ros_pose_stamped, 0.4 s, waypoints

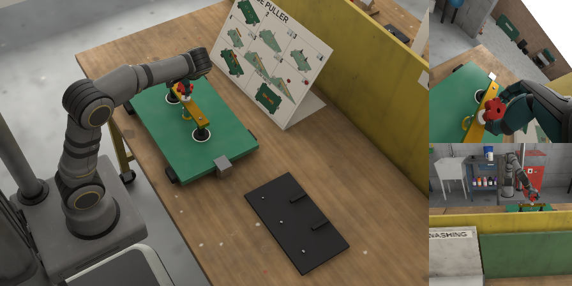R 449 173 174, 0 0 -100, 20 98 0, 38, tips 12 12 104, 18 62 105, 3 63 105. Base. Camera 30 -715 1176, 31 52 -79, 86 -51 0
pose: {position: {x: 0.4493, y: 0.1727, z: 0.1744}, orientation: {x: 0.099, y: 0.995, z: 0.001, w: 0.001}}
gripper: {position: 0.0384}
thumb: {thumb_x: 0.0121, thumb_y: 0.0115, thumb_z: 0.1043}
index: {index_x: 0.0177, index_y: 0.0618, index_z: 0.1052}
middle: {middle_x: 0.0030, middle_y: 0.0633, middle_z: 0.1051}
base: {forward: 0.0000, left: 0.0000, turn_left: 0.000}

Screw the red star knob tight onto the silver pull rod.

pose: {position: {x: 0.4504, y: 0.1742, z: 0.1612}, orientation: {x: 0.099, y: 0.995, z: -0.004, w: 0.024}}
gripper: {position: 0.0235}
thumb: {thumb_x: 0.0127, thumb_y: 0.0265, thumb_z: 0.1023}
index: {index_x: 0.0170, index_y: 0.0532, index_z: 0.1035}
middle: {middle_x: 0.0032, middle_y: 0.0586, middle_z: 0.1039}
